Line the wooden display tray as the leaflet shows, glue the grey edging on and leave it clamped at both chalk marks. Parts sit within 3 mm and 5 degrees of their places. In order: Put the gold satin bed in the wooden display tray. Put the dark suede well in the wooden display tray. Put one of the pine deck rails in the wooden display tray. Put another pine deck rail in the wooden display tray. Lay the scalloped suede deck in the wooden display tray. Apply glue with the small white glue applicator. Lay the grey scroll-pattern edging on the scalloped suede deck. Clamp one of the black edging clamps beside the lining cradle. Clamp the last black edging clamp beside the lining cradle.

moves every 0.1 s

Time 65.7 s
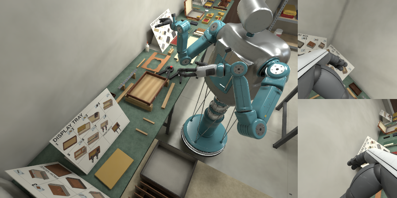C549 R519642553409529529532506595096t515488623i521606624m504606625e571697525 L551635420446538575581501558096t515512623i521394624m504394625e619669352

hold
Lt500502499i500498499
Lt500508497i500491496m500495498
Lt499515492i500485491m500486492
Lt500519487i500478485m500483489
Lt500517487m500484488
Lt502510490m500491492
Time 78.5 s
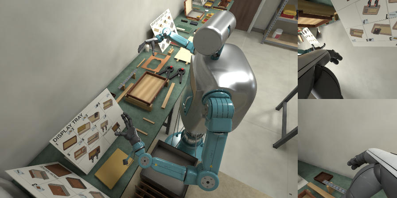C549 R496689531472558424404488526096t515488623i521606624m504606625e595684532 L463676364432433530494464407096t515532611i521375611m504374612e564696307

L499504498506497491500
hold
hold
hold
L499503500503498494500
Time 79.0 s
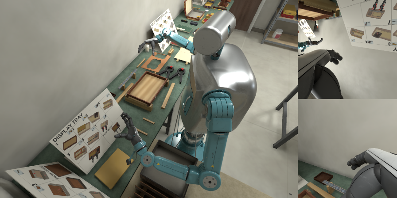C549 R496689531472558424404488526096t515488623i521606624m504606625e595684532 L462677363427437525494470405096t515532611i521375611m504374612e566696307

L499506499507495487500
L499507498509494484500
L498506497510494484500
L498506498509494484500
L498506498509494484500
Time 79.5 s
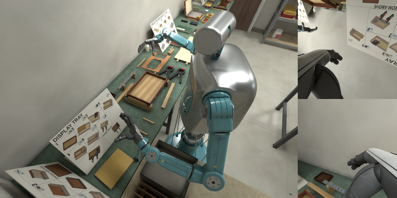C549 R496689531472558424404488526096t515488623i521606624m504606625e595684532 L461681361410456508498487401096t515532611i521375611m504374612e571696307

L498506498509494484500
L498506498509494484500
L498506498509494484500
L498507497508494484500
L497507497508494484500
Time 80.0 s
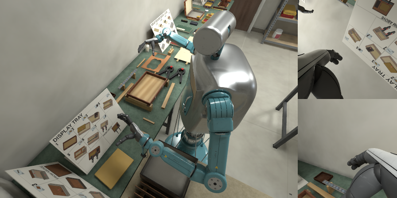C549 R496689532472558424404488526096t515488623i521606624m504606625e595684532 L459686359402484492508503400096t515532611i521375611m504374612e571694304

L497507497508494484500
L497508496509494484500
L496508495509494484500
L496509495508494484500
L496510494508494484500
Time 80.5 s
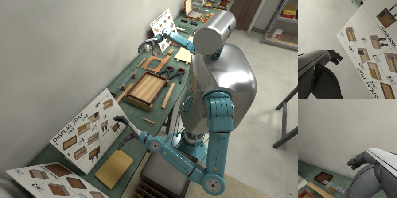C549 R496689531472558424404488526096t515488623i521606624m504606625e595684532 L457691357403516481522514403096t515532611i521375611m504374612e568691302

L496511493509494484500
L496511492509494484500
L495512491508495484500
L495513491508495484500
L495515490509494483500
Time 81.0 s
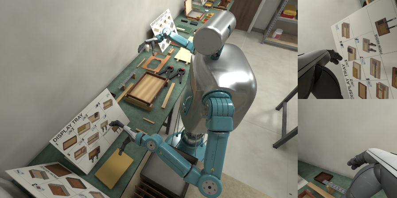C549 R496689531472558424404488526096t515488623i521606624m504606625e595684532 L456699352415546476537521409096t515532611i521375611m504374612e562687298

L495515489509494483500
L495516489509495484500
L495517488509495484500
L494517487509495484500
L494518486509495484500
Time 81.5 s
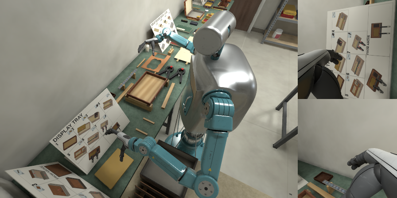C549 R496689531472558424404488526096t515488623i521606624m504606625e595684532 L454709346435573479552523418096t515532611i521375611m504374612e556682295

L494519486509495484500
L495519486509494483500
L495518487509494483500
L495518488509495484500
L495519488509495484500
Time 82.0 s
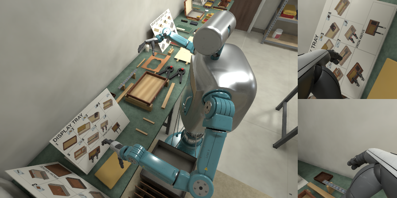C549 R496689532472558424404488526096t515488623i521606624m504606625e595684532 L452720339462592488567518427096t515532611i521375611m504374612e549678295

L495519488509495484500
L495519489509495484500
L495519491509495484500
L496520492508495484500
L496519493508495484500
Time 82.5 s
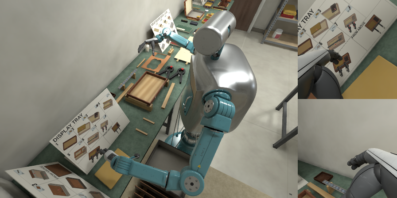C549 R496689531472558424404488526096t515488623i521606624m504606625e595684532 L451730334491600502577508436096t515532611i521375611m504374612e541679299

L497516496507496487500
L498512498506497490500
L500506499503498495500
L500502500
hold
